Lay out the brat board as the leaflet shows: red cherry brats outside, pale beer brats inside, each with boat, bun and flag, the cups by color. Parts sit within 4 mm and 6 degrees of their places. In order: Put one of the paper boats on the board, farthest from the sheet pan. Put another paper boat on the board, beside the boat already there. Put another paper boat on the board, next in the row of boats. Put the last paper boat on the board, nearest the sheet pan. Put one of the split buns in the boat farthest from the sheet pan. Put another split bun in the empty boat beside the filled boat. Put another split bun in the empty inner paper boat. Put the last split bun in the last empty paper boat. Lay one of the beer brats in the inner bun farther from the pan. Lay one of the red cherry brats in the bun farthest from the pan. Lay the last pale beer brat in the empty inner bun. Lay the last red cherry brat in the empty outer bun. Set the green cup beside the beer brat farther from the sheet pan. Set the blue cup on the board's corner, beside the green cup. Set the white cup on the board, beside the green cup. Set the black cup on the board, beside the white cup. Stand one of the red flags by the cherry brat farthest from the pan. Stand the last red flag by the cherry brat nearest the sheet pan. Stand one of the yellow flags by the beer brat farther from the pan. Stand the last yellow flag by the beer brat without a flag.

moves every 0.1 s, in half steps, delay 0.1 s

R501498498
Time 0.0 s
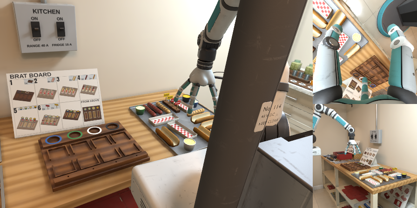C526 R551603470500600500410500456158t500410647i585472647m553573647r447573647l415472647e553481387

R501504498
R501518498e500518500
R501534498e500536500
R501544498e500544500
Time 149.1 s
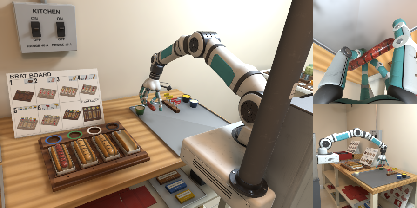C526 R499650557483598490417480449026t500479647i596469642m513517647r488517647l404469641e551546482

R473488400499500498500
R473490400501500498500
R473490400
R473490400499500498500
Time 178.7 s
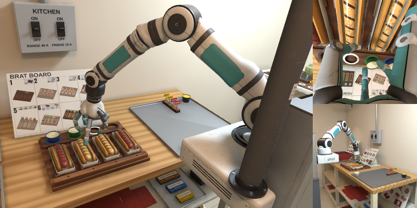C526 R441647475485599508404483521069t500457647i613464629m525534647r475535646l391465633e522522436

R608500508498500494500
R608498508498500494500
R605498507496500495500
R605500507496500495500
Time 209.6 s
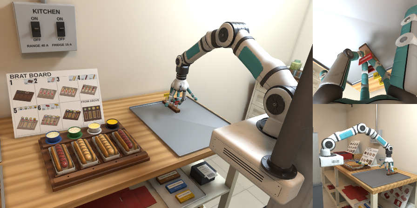C526 R545654576500600500447500585017t500484647i612463629m510513647r490514647l389464631e581537496

Rt500505500m497496500r503495500
Rt500505500m497495500r503495500
Rt500505500m497495500r504495500
Rt500505500m496495501r505494501
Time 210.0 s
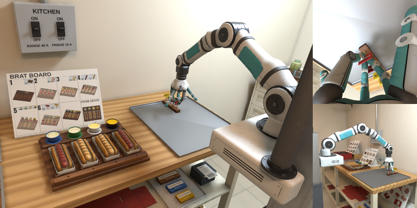C526 R545654576500600500447500585007t500489647i612463629m507509647r493510647l389464631e581537496

Rt500501499m495494501r505494501
Rt500507495i499501501m495494494r505494494l500500499
Rt500513491i496502504m491490489r508490489l503501502
Rt500517488i493503506m489488486r510488486l505502505
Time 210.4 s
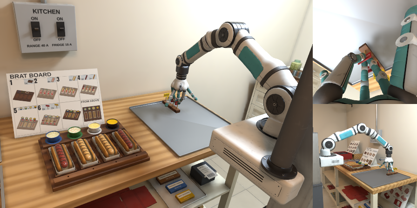C526 R545654576500600500447500585001t500491647i612464630m506506649r494506649l390464632e581537496

Rt500515490m490488489r510488489l505502504
Rt500515491i494502505m490487490r510487490l504501503
Rt500514492i494502505l504501503
Ri494502504l506502504
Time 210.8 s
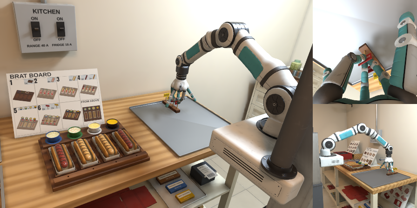C526 R545654576500600500447500585001t500494645i605466636m506507647r494507647l396467637e581537496

hold
R501490498
R501476498t500514491i495501503l503501502
R501462498i494502504l503501502
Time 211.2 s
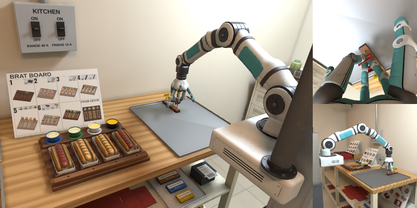C526 R545653576500600500447500585001t500494646i599468640m506507647r494508647l402468641e581537496

R501452498
R494446487
R478444466
R461454442
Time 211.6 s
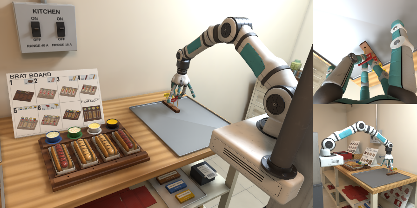C526 R545644575500600500447500585001t500494646i593470644m506507647r494508647l405469643e582531493

R448470423
R442486414
R441494412
R440498410
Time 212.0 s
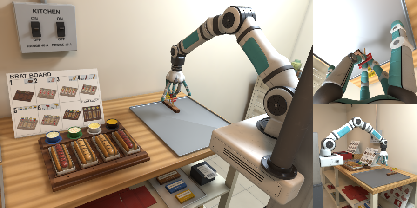C526 R534637559500600500447500585001t500494646i593470644m506507647r494508647l405469643e578521484

R440498410
R441498412
R443498412
R443500412
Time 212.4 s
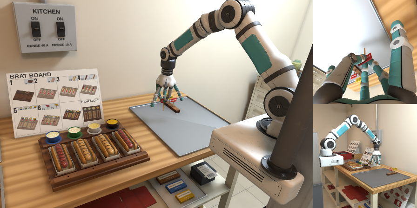C526 R520637540501600500447500585001t500494646i593470644m506507647r494508647l405469643e572515474

R441498412
R441498412
R443498412t500515490i500500499m490487490
R443496412
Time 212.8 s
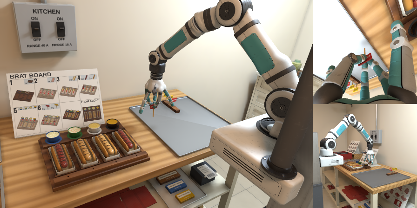C526 R505637518501600500447500585001t500494646i593470644m506507647r494508647l405469643e565512463

R441498412
R441498412i497501501
R441498412
R443498412
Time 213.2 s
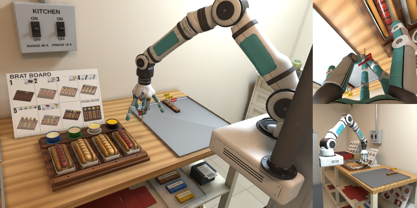C526 R493637501501600500447500585001t500494645i592470644m506508647r494508647l405469643e561512457

R443498412
R441498412
R441498412
R443498412
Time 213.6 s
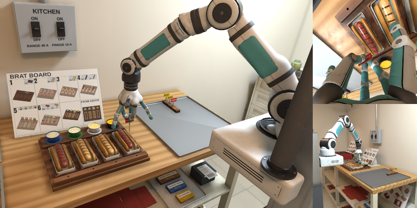C526 R478637479501600500447500585001t500494645i590471645m506508647r494508647l405469643e553515447

R443496412
R441496412
R441498412498502501500
R441498412
